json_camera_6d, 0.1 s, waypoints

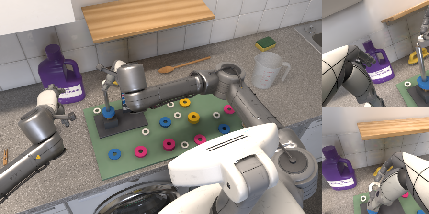R -193 -88 1063, -58 43 69, 20 -75 63, 13, tips 16 30 122, 18 70 124, 7 48 68, -11 46 60. L -333 0 1037, 10 27 96, 33 90 -29, 104, tips 9 10 133, 25 -112 135, 6 -113 135, -11 -113 131. Camera 1054, 3 -64 -77
{"right": {"position": [-0.193, -0.088, 1.063], "rotation": [-0.788, -0.505, -0.352, 0.199, -0.751, 0.630], "gripper": 0.013, "thumb": [0.016, 0.030, 0.122], "index": [0.018, 0.070, 0.124], "middle": [0.007, 0.048, 0.068], "ring": [-0.011, 0.046, 0.060]}, "left": {"position": [-0.333, 0.000, 1.037], "rotation": [0.939, -0.343, -0.006, 0.327, 0.900, -0.287], "gripper": 0.104, "thumb": [0.009, 0.010, 0.133], "index": [0.025, -0.112, 0.135], "middle": [0.006, -0.113, 0.135], "ring": [-0.011, -0.113, 0.131]}}

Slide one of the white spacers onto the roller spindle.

{"right": {"position": [-0.204, -0.097, 1.072], "rotation": [-0.786, -0.501, -0.362, 0.193, -0.755, 0.627], "gripper": 0.000, "thumb": [0.017, 0.038, 0.120], "index": [0.019, 0.062, 0.120], "middle": [0.007, 0.047, 0.069], "ring": [-0.012, 0.046, 0.061]}, "left": {"position": [-0.332, 0.000, 1.038], "rotation": [0.939, -0.343, -0.001, 0.327, 0.898, -0.295], "gripper": 0.104, "thumb": [0.009, 0.010, 0.133], "index": [0.025, -0.112, 0.135], "middle": [0.006, -0.113, 0.135], "ring": [-0.011, -0.113, 0.131]}}
